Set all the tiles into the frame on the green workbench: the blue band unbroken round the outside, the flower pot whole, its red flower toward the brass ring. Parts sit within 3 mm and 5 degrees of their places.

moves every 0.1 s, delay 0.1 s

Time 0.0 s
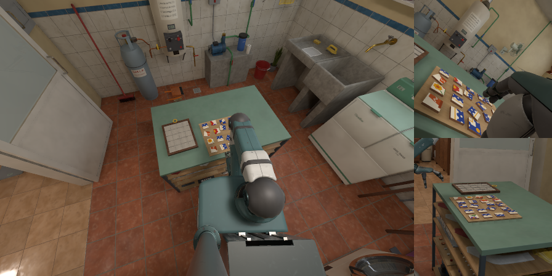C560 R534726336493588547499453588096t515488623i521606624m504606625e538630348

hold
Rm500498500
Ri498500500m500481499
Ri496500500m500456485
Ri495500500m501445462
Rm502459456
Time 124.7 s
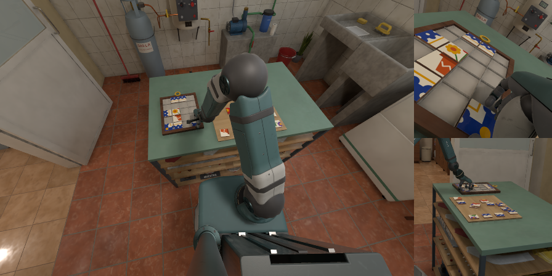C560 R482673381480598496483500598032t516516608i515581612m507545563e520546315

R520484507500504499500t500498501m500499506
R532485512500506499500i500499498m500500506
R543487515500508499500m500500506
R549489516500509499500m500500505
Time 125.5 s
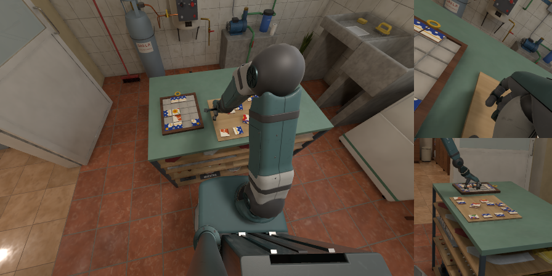C560 R515663391483599501505500600033t516514609i515580610m507544574e535540312

R555495505500510498500m500500501
R556496503500509498500
R556497501500509498500
R556498498500510498500
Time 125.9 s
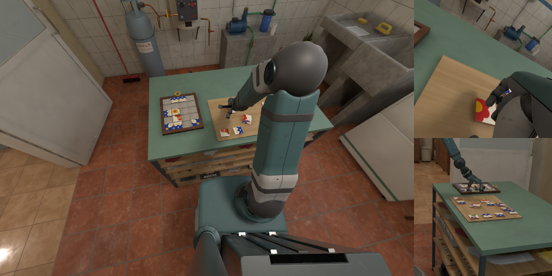C560 R537661393486599503518500598033t516514609i515580610m507544574e543539311

R554499496500510498500
R551500494499509498500
R544502494499507498500
R535503494500506499500
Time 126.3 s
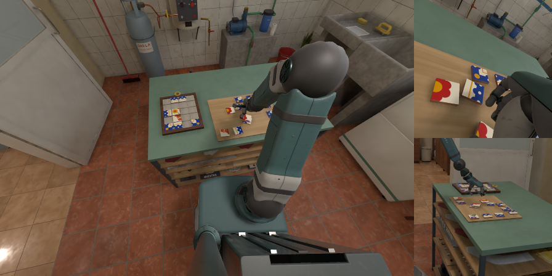C560 R555661391488599503530500595033t516514609i515580610m507544574e548538310

R523504495500504499500
R514505497500502499500
hold
hold
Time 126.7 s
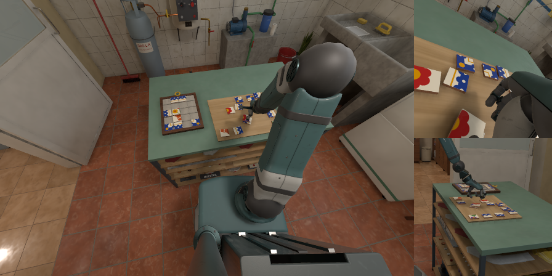C560 R563663390489599504535500594033t516514609i515580610m507544574e552539310

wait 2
R501501500500499499500
R500502500499498498500
R500507500499496497500
R500512500499494496500
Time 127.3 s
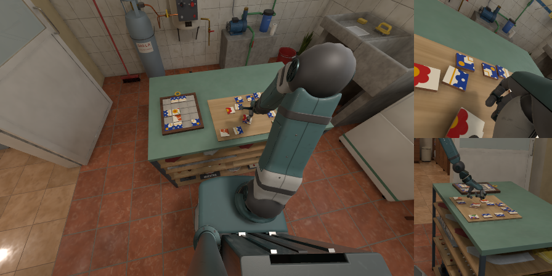C560 R563664390491600503533500595033t516514609i515580610m507544574e552539311

R500512500499495496500
R500509500499496497500
hold
hold
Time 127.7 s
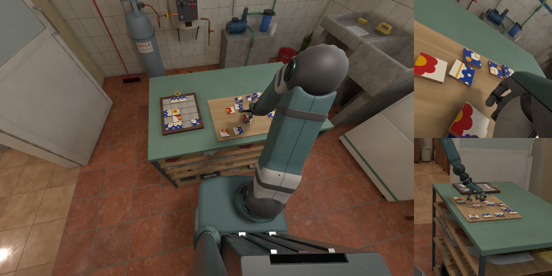C560 R564668390496600501526500597033t516514609i515580610m507544574e553541314

hold
R499507499
R498513499
R498513500
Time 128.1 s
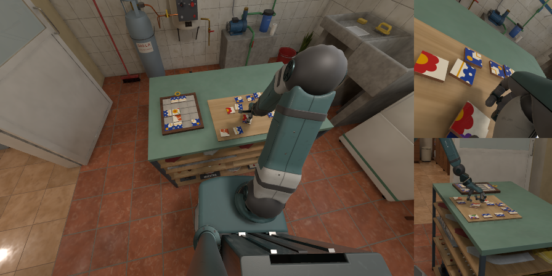C560 R564669390496600502526500597033t516514609i515580610m507544574e553542315

R499508501500500500500
R500505500
hold
hold
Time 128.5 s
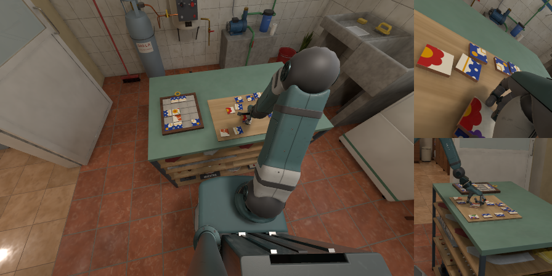C560 R563673389495600501526500597033t516514609i515580610m507544574e553544318

Rt501504498i501495498
R500500500t501505498
hold
Rt499503500m500500499
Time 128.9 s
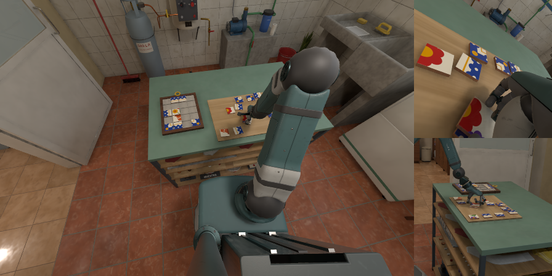C560 R563673389495600501526500597029t516516608i516577608m507544574e553544318

Rm500500498
Ri500497499m500500497
Rt500504499
hold
hold
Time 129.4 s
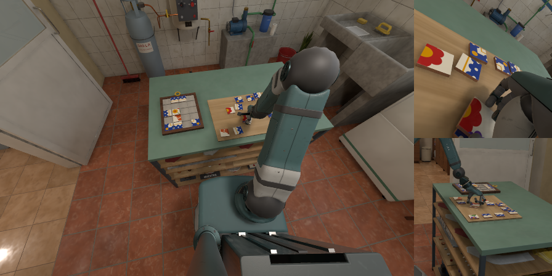C560 R563673389495600501526500597029t516516608i516577608m507544570e553544318

Rt501505499i501495499m500500498
R500500500
R500499500t501506499i501494499
Rt500507499i501493498m500500499
R500497500
R500496500t500509499i501492498m500500499
R500494500
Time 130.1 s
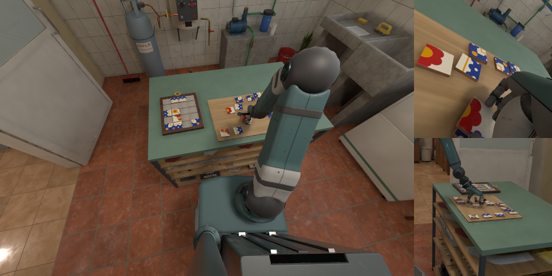C560 R563673389495600501526500597029t516516608i516577608m507544569e553544317

R500492500t500510498i501491498m500500499
R500489500
R500488500t500511497i501489497m500500499
R500491500
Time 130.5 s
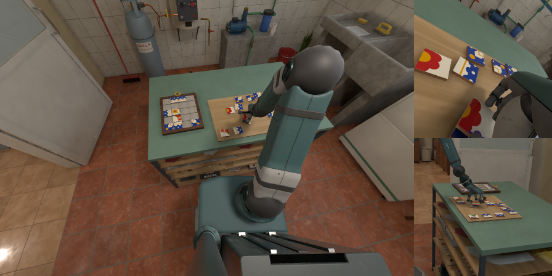C560 R563669389495600501526500597029t516517608i516577609m507544568e553541314

Rt501512497i502488496m500500499
hold
Rt501513496i502487495m500500499
hold
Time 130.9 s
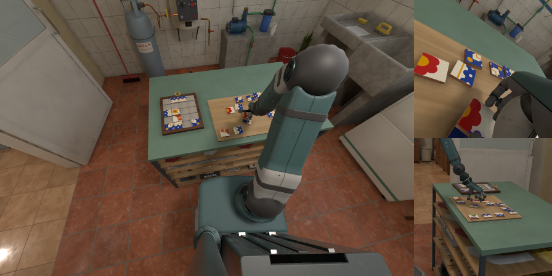C560 R563667389495600501526500597029t517517608i516577608m507544567e552541313

R497497502t500515496i502486495m500500499
R493493506500499500500
R483491513500497501500t500517495i503484494
R474492520500495501500
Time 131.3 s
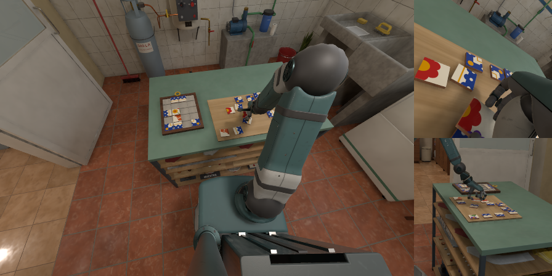C560 R560665392495600501524500597029t516517608i516577608m507544566e551540313

R463495527501494502500t501518494i503483493m500500499
R456496529501493502500
R451498529501492502500t501519493i503481492
R449499527500492502500
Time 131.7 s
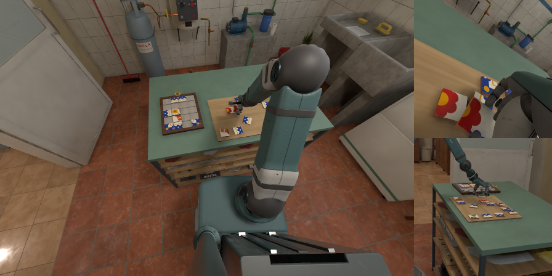C560 R546664402493600501515500599028t517517608i517577608m507544565e547542316

R447500524500493502500
R447500522501493503500t500520492i502480491m500501499
R445501520501493502500
R445502518501493502500t500521492i503479491m500501499
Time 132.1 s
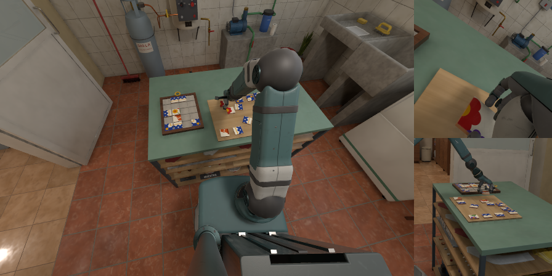C560 R521664413489599500503500600028t518518608i516578608m507545565e537548323

R444502515500493502500t500522492i504478491m500500499
R444502513500493502500
R443503510500493502500t500523491i504477490m500500499
R443504508501493503500
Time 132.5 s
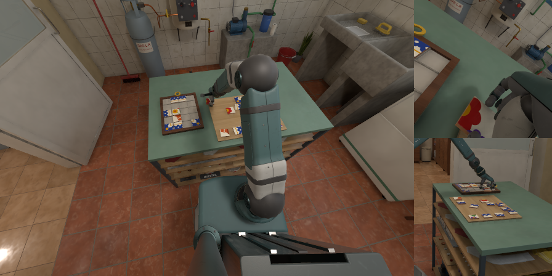C560 R499665418487599499493501600028t518518608i516578608m507545564e527554327

R443504506501494503500
R443504504500494502500
R444505502500494502500
R446506500500494502500
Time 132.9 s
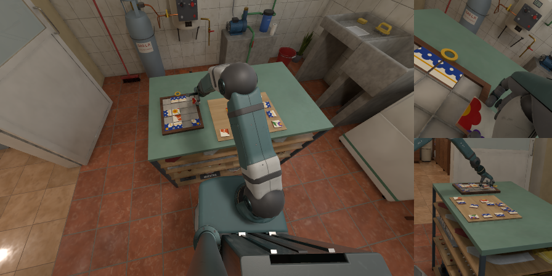C560 R475667420484599497484500599028t518518609i516578608m507545563e518561330

R454506498500495502500
R463506498500496501500
R476506498500497501500
R486505499
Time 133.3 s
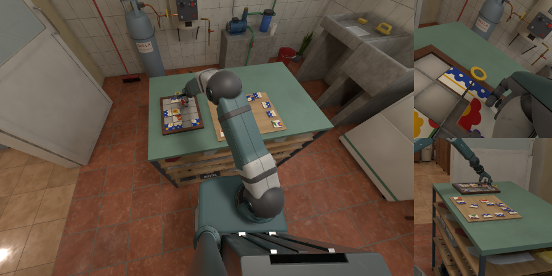C560 R460670419483598496478501597028t518518609i516578608m507545563e511566331

R494502499
R498501499
hold
hold
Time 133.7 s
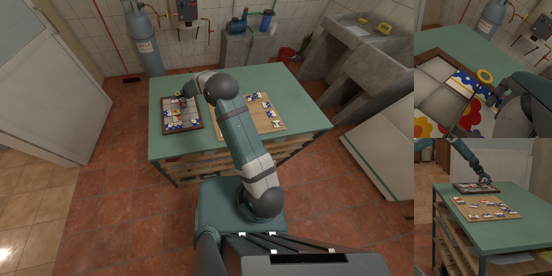C560 R458670419482598496477500597028t518518609i516578608m507545563e510567331

R501502500501498499500
R501505500501496497500
R501508500
R500508500
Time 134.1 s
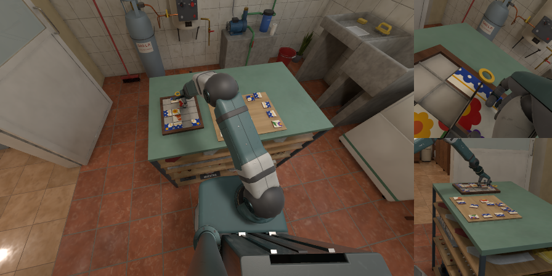C560 R459672419485599496474500597028t518518609i516578608m507545563e510568331

R500506500t499523490
R500503500t499521491i504479491m500500499
R501502500t498517493i503482493
Rt498514494i503484495
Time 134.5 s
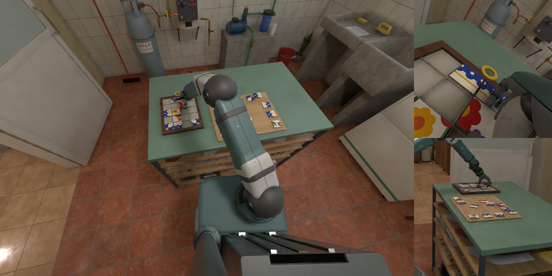C560 R459674419485599496474500597028t517518609i516578608m507545563e509569332

Rt497512495i502486496
Rt497511495i502487496
Rt497510495i501488496
Rt497510496i501489497
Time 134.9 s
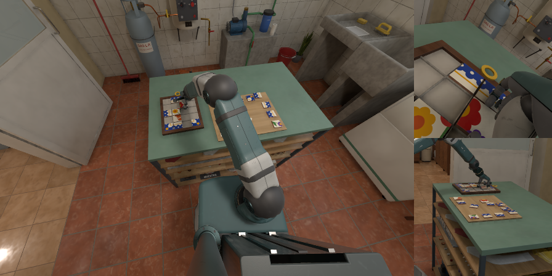C560 R459674419485599496474500597029t517518608i516578608m507545562e509569332

Rt498507497i501492498
Rt500502499i501497499
R500500500t500499501i500501502
Rt500498501i500502504
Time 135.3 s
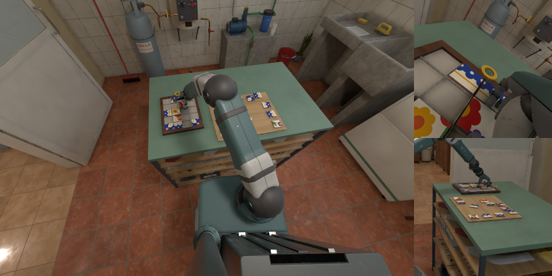C560 R459674419485599496474500597029t517517608i516578608m507545562e509569332

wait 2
Ri499503501
R499501500i499504501
R500499500i499504502
R504493500i499504502
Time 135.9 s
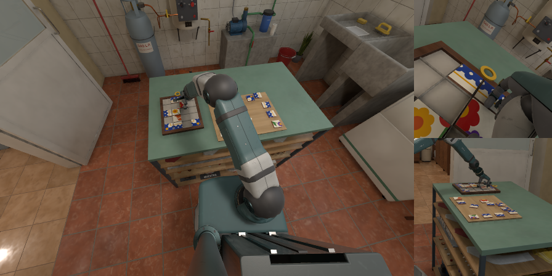C560 R459673419485599496474499597031t517515609i516578611m507545562e509569332

R510489500500501500500i500504501
R524487501500503500500t499498501i500500498m500499502
R539490501499506499500i500498497m500499507
R550492500499507499500t499499500m500498507
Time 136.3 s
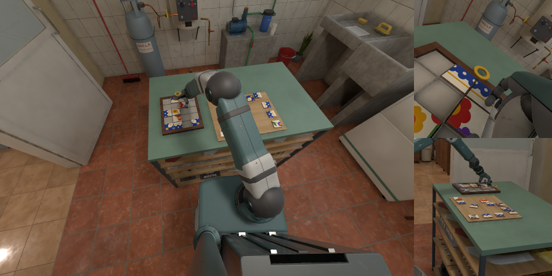C560 R466669420485599497477499597033t517514609i516581611m507544563e514563330

R554494498500507499500m500499507
R556496496500508499500m499500505
R556497495500508499500m499501504
R557498493500508499500
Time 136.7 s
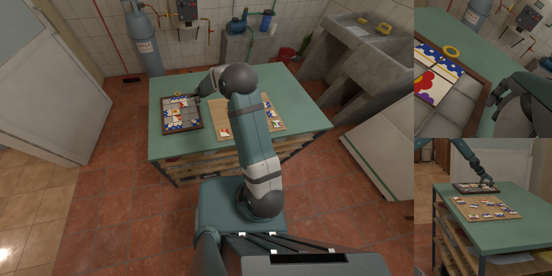C560 R485667419486599498486500599032t516514609i515579610m506543571e521558329

R557498491500508499500
R556499488500509499500
R555500486500509499500
R555500483500509499500
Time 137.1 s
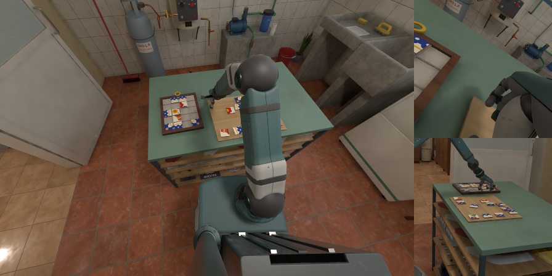C560 R510667414486599501500500600032t516514609i515579610m506544574e533551325

R554500482499509499500
R554501479499509499500
R553502477499509499500
R552502475500509499500
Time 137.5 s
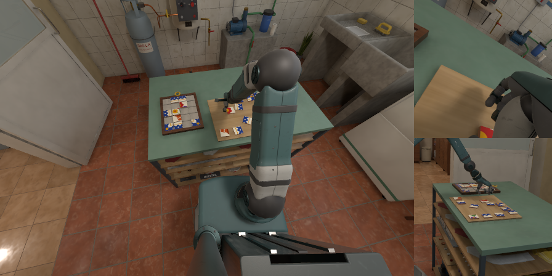C560 R532667406487599502513500599032t516514609i515579610m506544574e542546321

R550503473500509499500
R547504471499509499500
R544505471499508499500
R538506474499507499500
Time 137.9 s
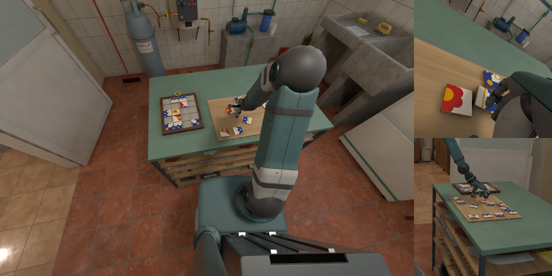C560 R550668397488599503525500597032t516514609i515579610m506544574e548543317

R530506478500506499500
R520506485500504499500
R512506491
R506504496499501500500
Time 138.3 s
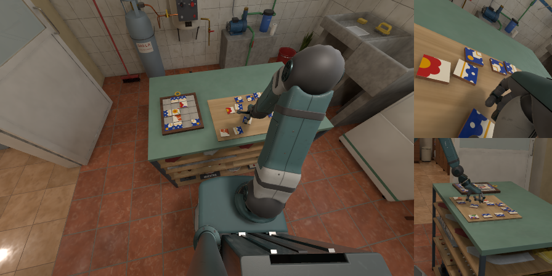C560 R562671388490599504533500594032t516514609i515579610m506544574e553542315

hold
R501500500
hold
hold
hold
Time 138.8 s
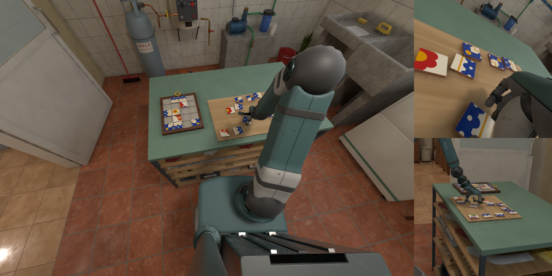C560 R563672387490599503534500594032t516514609i515579610m506544574e553542315

R500504500
R500509500
R500510500
R500509500
R500505500
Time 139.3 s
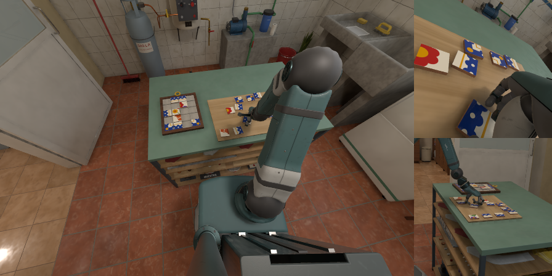C560 R563674387490599503534500594032t516514609i515579610m506544574e554544317

hold
R500501500
Rt500504499i501496499
Rt501514497i502487496m501500498
Rt501522494i503479493m501500497
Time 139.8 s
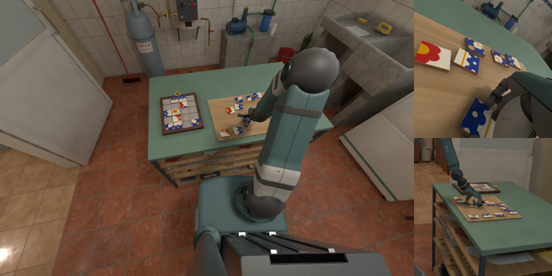C560 R563676387490599503534500594030t516515609i516578609m506544574e554545318

Rt501522494i503480493m500500497
R500500500501501501500i503480492m500500497
R500500500502504503500t502522493m500500497
R501501500502508505500m500500497
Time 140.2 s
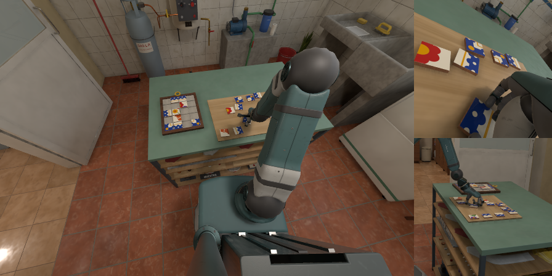C560 R563675387489599504535500594028t516517608i516577609m506544570e554545318

R501501500503511507500m500500497
R501501500504512508500
R501501499505512508500m500500497
R501501499506512508500
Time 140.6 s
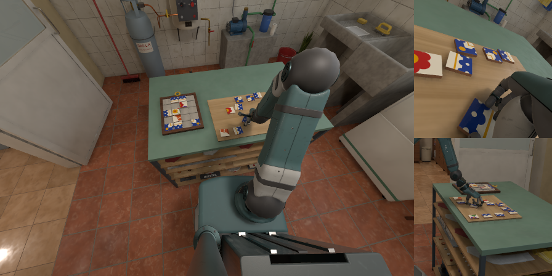C560 R563675387480597511549500587028t517517609i516577609m506544566e555545319

R501501499506512508500i504479491m500500497
R501502499505511508500
R501502499504509506500
R501501499503506504500t500518494i502482493m500501499
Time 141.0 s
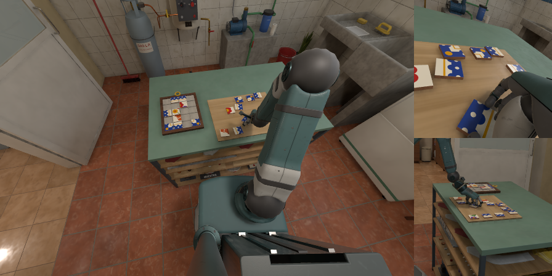C560 R563675388472593522562500579028t517517609i517577609m506544563e555546319

R501500500t500516495i502484494
R500498500t500508498i501492498
R500496500t500501500i501500500m500499501
R500496500t500500501i500500501
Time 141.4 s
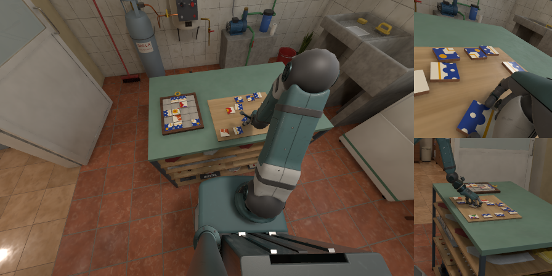C560 R563675387470592525565500576029t517517609i516577609m506545562e555546319

hold
R500501500
R500503500t500499500i500501500m500500503
R500503500m500499505
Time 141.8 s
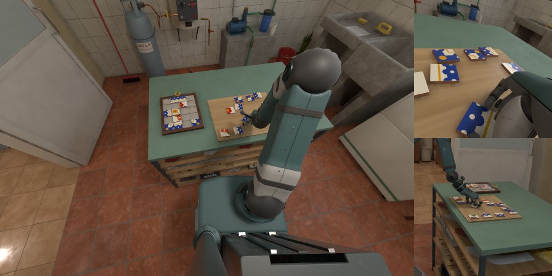C560 R563674387470592525565500576028t517517610i516577610m506544564e555545319

R500502501
Rt499499500
R500501500i499501500
Rt499497500i500497497m500501506
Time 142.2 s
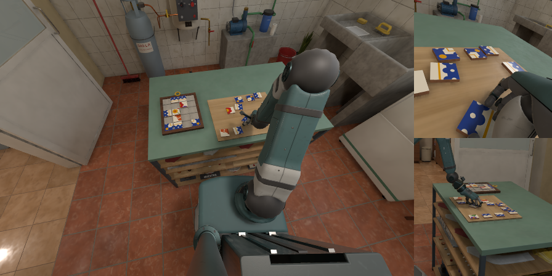C560 R563675388470592525565500576030t516516609i516578610m506543568e555546319

hold
Rt500503500i500497500
Rt500506498i500497499m499500500
Rt500507497m500500498
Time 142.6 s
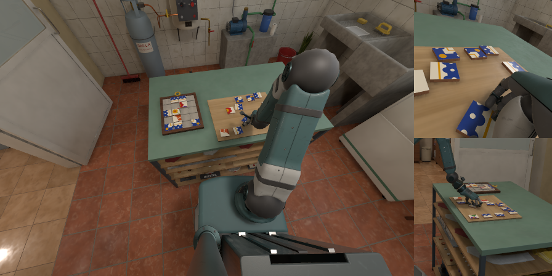C560 R563675387470592525565500576029t516515609i516576608m506544574e555546319

Rt500505497
Ri501495498m500500498
hold
Rt500505499i501493498m500500498
hold
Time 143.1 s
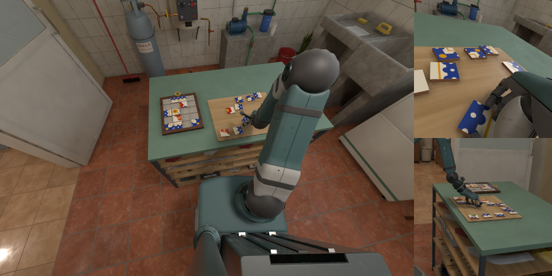C560 R563675387470592525565500576029t516516608i516577608m506544570e555546319

Rt500506499i501492498
R500499500t500507498m500500499
Rt500508498i501491497m500500499
R500498500
R500497500t500509498i501490497m500500499
R499496500
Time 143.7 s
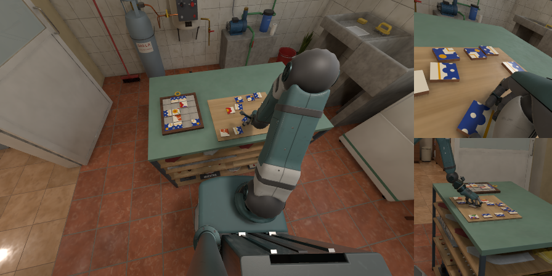C560 R563675387470592525565500576029t516516608i516577608m506544569e555545319

R497492501500499500500t500510497i502489496m500500499
R493488504500498500500
R481488510500495500500t500511497i502488495m500500499
R468491515500492500500
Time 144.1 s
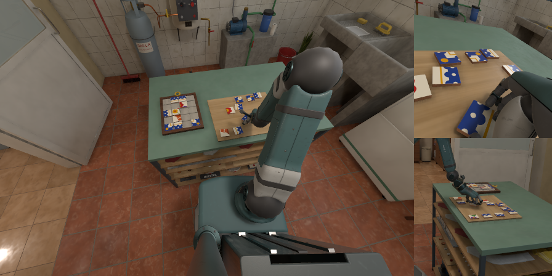C560 R561671389470592524563500578029t516516608i516577608m506544568e553543316

R457494519500490500500t500513497i502486495m500500499
R451495519500489500500m500500499
R448496518500488500500t500514496i502485495m500500499
R446497516500488500500t500515496
